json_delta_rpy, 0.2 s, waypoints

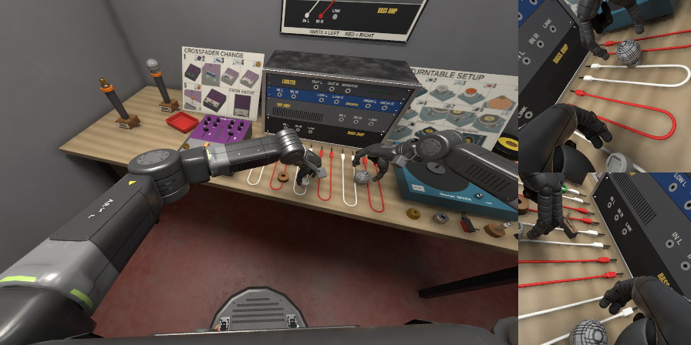R 492 -396 67, 0 0 -100, 90 44 0, 66, tips 15 8 124, 24 88 125, 6 89 125, -10 40 65, -22 39 59. L 484 -186 46, 0 0 -100, -59 81 0, 49, tips 16 -14 125, 24 -78 126, 6 -78 126, -10 -40 66, -21 -39 60. Base. Head -2 49. Camera 77 -6 565, 64 -2 -76, -3 -100 0

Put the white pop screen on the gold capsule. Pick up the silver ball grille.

{"right": {"position": {"x": 0.1, "y": -1.0, "z": -22.6}, "rotation": {"roll": 0.2, "pitch": 0.1, "yaw": 0.2}, "grip": 0.58, "thumb": {"thumb_x": 0.0, "thumb_y": 6.0, "thumb_z": 0.0}, "index": {"index_x": 0.0, "index_y": -5.0, "index_z": 0.0}, "middle": {"middle_x": 0.0, "middle_y": -5.0, "middle_z": 0.0}, "ring": {"ring_x": 0.0, "ring_y": 0.0, "ring_z": 0.1}, "little": {"little_x": 0.2, "little_y": 0.0, "little_z": 0.0}}, "left": {"position": {"x": 0.2, "y": 0.0, "z": -18.4}, "rotation": {"roll": 0.0, "pitch": -0.1, "yaw": 0.0}, "grip": 0.41, "thumb": {"thumb_x": -1.0, "thumb_y": -4.0, "thumb_z": 0.0}, "index": {"index_x": 0.0, "index_y": 6.0, "index_z": 0.0}, "middle": {"middle_x": 0.0, "middle_y": 6.0, "middle_z": 0.0}, "ring": {"ring_x": 0.0, "ring_y": 0.0, "ring_z": 0.1}, "little": {"little_x": -0.3, "little_y": 0.0, "little_z": -0.4}}, "base": {"forward": -0.2, "left": 0.0, "turn_left": 0.0}, "head": {"pan": -0.2, "tilt": -0.1}}
